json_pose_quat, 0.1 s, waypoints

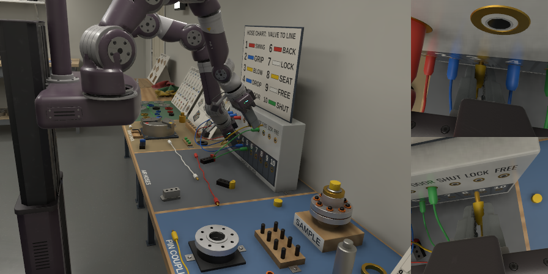R 543 -25 237, 57 1 -82, 1 -100 0, 13. L 583 226 84, 54 35 -76, -1 -91 -42, 13. Base. Camera 19 -1036 550, 31 90 -31, 95 -31 4
{"right": {"position": [0.543, -0.025, 0.237], "rotation": [0.001, -0.955, -0.007, -0.297], "gripper": 0.013}, "left": {"position": [0.583, 0.226, 0.084], "rotation": [0.203, -0.937, 0.064, -0.276], "gripper": 0.013}, "base": [0.000, 0.000, 0.000]}

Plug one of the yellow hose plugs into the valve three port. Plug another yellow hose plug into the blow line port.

{"right": {"position": [0.545, -0.025, 0.236], "rotation": [0.001, -0.955, -0.007, -0.296], "gripper": 0.000}, "left": {"position": [0.596, 0.226, 0.086], "rotation": [0.203, -0.935, 0.066, -0.285], "gripper": 0.000}, "base": [0.001, 0.000, 0.000]}
